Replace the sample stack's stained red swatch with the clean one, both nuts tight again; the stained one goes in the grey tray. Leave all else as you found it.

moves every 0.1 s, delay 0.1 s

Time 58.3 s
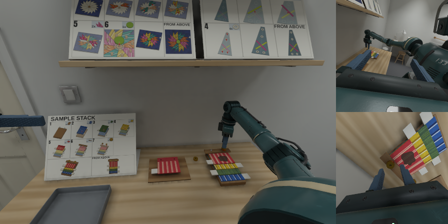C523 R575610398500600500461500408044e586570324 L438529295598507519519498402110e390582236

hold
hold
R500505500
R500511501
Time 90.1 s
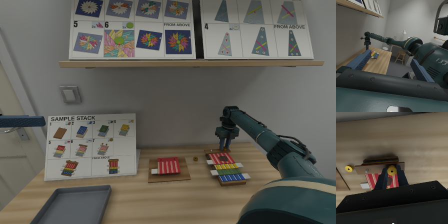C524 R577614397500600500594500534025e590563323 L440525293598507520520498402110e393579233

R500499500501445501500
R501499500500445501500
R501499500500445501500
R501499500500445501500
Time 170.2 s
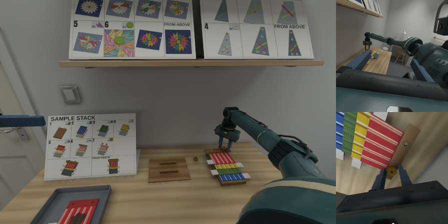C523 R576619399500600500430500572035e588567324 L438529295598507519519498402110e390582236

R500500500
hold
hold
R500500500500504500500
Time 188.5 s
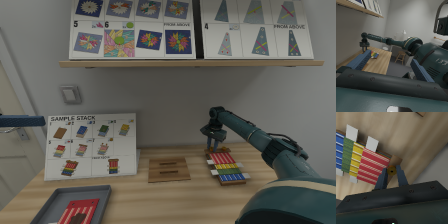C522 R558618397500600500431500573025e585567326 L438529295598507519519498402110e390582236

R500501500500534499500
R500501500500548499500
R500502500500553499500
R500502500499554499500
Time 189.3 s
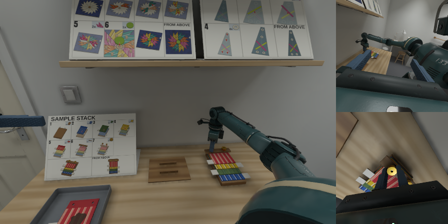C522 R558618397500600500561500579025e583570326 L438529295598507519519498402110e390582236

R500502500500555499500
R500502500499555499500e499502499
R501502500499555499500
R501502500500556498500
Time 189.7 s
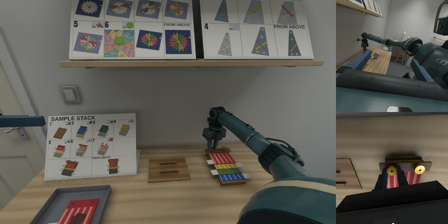C522 R558618397500600500598500519025e583571326 L438529295598507519519498402110e390582236

R501502500500555498500
R501502500499554498500
R501502500499555499500
R501502500499556498500
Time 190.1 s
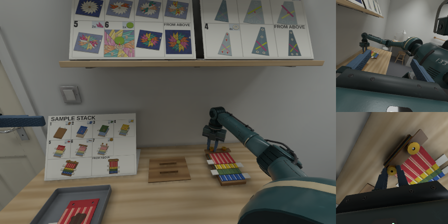C522 R558618397500600500580500440024e582573326 L438529295598507519519498402110e390582236

R501502500499555498500
R501502500499555498500
R502502500499556498500
R502503499499552498500e498504499
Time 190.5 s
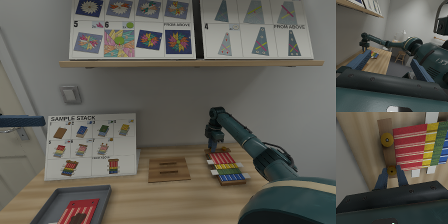C522 R558618397500600500498500400024e579577326 L438529295598507519519498402110e390582236

R501503499499532499500
R501503499499511499500
hold
hold
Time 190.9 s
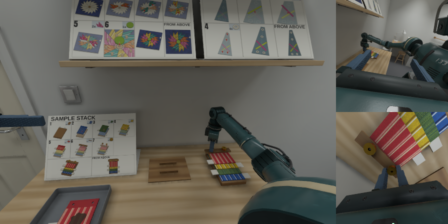C522 R558618397500600500459500409024e579577326 L438529295598507519519498402110e390582236

R502502499500492500510
R502501500500482500500
R501500500499466501500
R500498500500452501500
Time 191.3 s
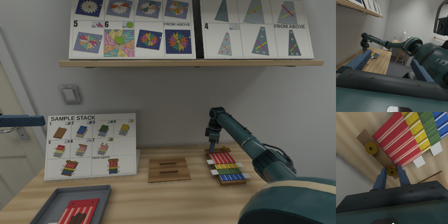C522 R559618397500600500471500404034e580577325 L438529295598507519519498402110e390582236

R500499500501446501500
R500500500500445501500
R500499501500445501500
R500500501500445502500
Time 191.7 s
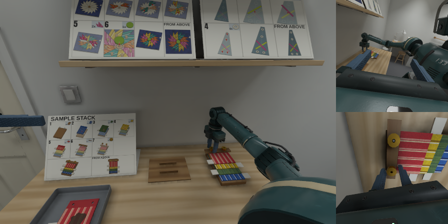C522 R558618397500600500556500417034e581574326 L438528295598507519519498402110e390582236

R500500500500446502500
R500500500500446501500
R500499500500445501500
R500500500500445501500e504491501
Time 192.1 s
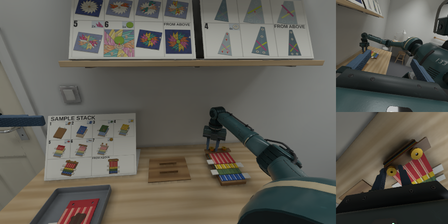C523 R558618397500600500599500486034e582572326 L438529295598507519519498402110e390582236

R500500500500445501500
R500500500500445501500
R500500500500445502500
R500500500501445502500
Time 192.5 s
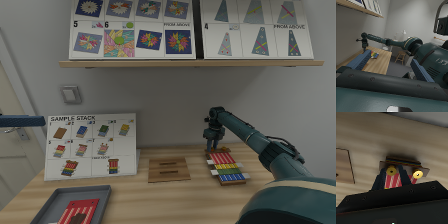C522 R558618397500600499577500564034e583570326 L438529295598507519519498402110e390582236

R500500500501445501500
R500500500500445501500
R500499501500445501500
R500500500500445501500
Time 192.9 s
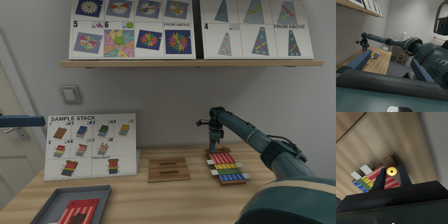C522 R558618397500600500504500600034e584568326 L438529295598507519519498402110e390582236

R500500500500445501500
R500500500501449501500
R500500500501468501500
hold
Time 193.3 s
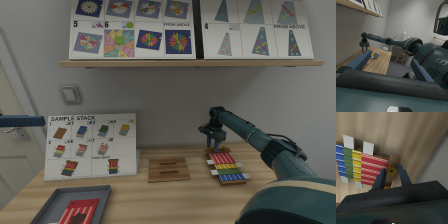C523 R558618397500600500433500574034e585567326 L438529295598507519519498402110e390582236

hold
R500500500500500500486
hold
hold
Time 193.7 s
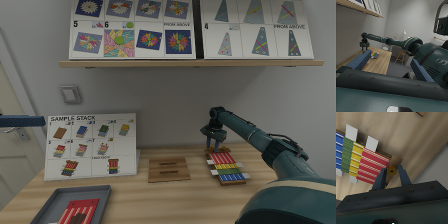C523 R558618397500600500430500572029e585567326 L438529295598507519519498402110e390582236

hold
R500500500500504500500
R500500500499524499495
R500500500499544499500
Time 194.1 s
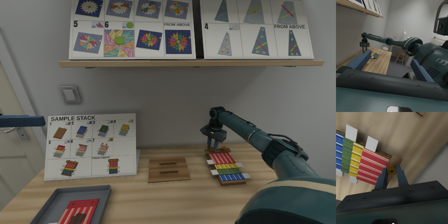C523 R558618397500600500432500573025e585568326 L438529295598507519519498402110e390582236

R500500500500553499500
R500500500500554498500
R500500500499555498500e498500501
R500500501499556499500
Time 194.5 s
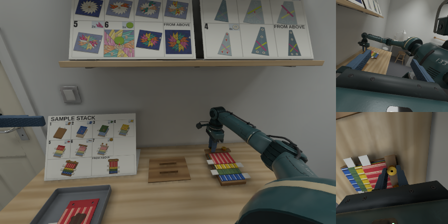C522 R558618397500600500499500600024e584569326 L438529295598507519519498402110e390582236

R500500501500555499500
R500500500500555499500
R500501500499555499500
R500501500499555499500
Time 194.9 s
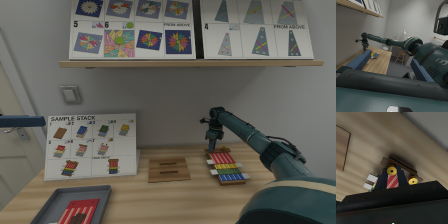C524 R560614396500600500580500560024e585567325 L440525293598507520520498402110e393579233

R500501500500555499500
R501501500500555498500
R501501500499555498500
R501501500500555498500
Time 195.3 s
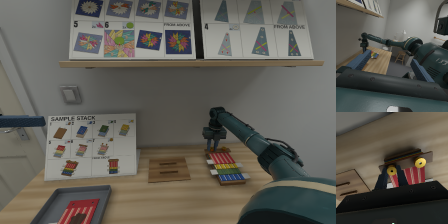C524 R560614396500600500598500480024e584569325 L440525293598507520520498402110e393579233

R501501500500555498500
R501501500499555498500e498502500
R501501500499555498500
R502501499499555498500
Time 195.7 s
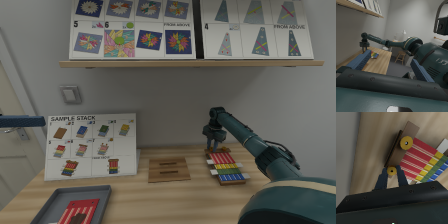C522 R558618397499600500559500420024e581574326 L438529295598507519519498402110e390582236

R502501499499555498500
R501501499499552498500
R501501499499540499500
R501501498499525499500
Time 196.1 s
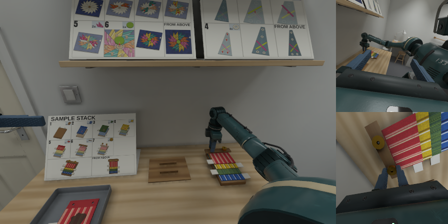C523 R558618397499600501474500403024e579577325 L438529295598507519519498402110e390582236

R501501498499511499500
R501501499499503499500
hold
hold
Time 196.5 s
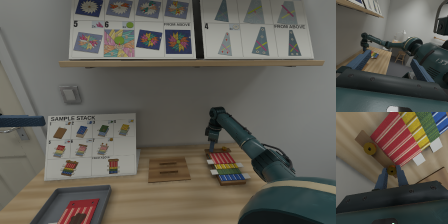C523 R558618397500600501459500409024e579577325 L438529295598507519519498402110e390582236

R501501499499492500510
R501501498499481500500
R501501499500465501500
R500500500500452501500
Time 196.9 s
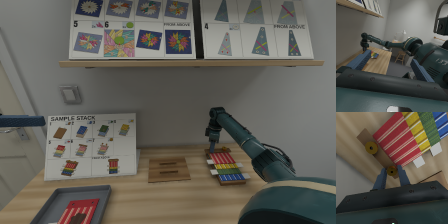C522 R559618397500600500478500402034e580577325 L438529295598507519519498402110e390582236

R499499500500446501500
R499499500500445502500
R500500500500445502500
R500500501500445501500
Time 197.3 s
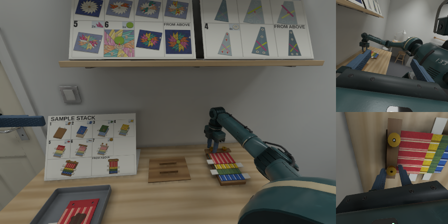C523 R558618397500600500556500417034e581574325 L438529295598507519519498402110e390582236

R500500501500445501500e504491501
R500500500500445501500
R501500500500446501500
R499500500500445502500
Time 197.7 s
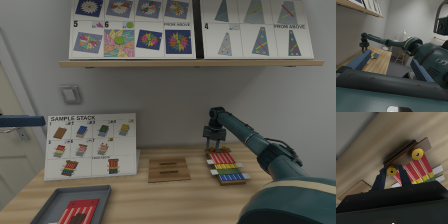C523 R559618397500600500597500476034e583572326 L438529295598507519519498402110e390582236

R499499500500445502500
R500499500501445501500
R501500500501445501500
R500500500500445501500
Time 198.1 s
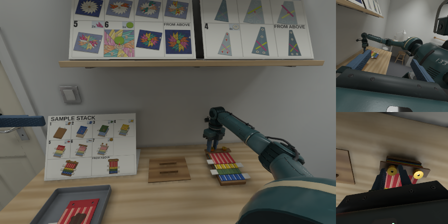C523 R558618397500600500577500564034e584570326 L438529295598507519519498402110e390582236

R500500500500445501500
R500500500500445501500
R500500500500445501500
R500500500500445501500
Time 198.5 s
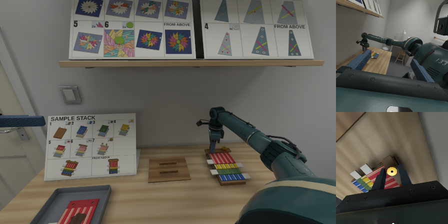C523 R558618397500600500504500600034e584569326 L438529295598507519519498402110e390582236

R500500500500445501500
R500500500500449501500
R500500500500468501500
hold
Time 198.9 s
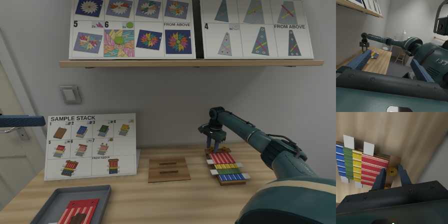C523 R558618397500600500433501575034e584568326 L438529295598507519519498402110e390582236

hold
R500500501500500500486
hold
R500500500
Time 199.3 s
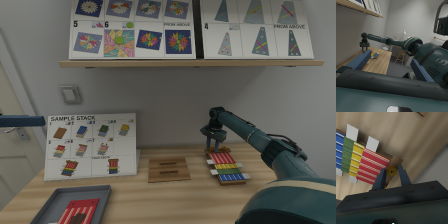C523 R558618397500600499430500572026e584568326 L438529295598507519519498402110e390582236

hold
R500500500500504500500
R500500500500524500494
R500500500500544499500e501499499
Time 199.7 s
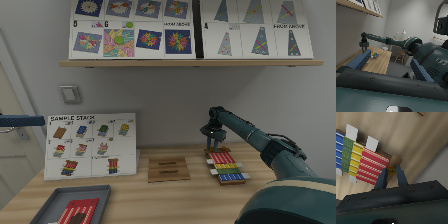C523 R558618397500600499432500573025e584568326 L438529295598507519519498402110e390582236

R500500500500553499500
R500500500500555498500
R500500500499554498500
R500500500499555499500
